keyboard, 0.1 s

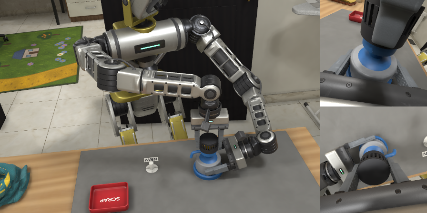R 109 735 824, 0 100 0, -100 0 2, 59. L 102 818 825, -95 29 -7, -8 0 100, 84. Base. Camera 866, -4 58 82, 100 6 0

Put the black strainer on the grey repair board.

R> r1 q12 x10 L> x10
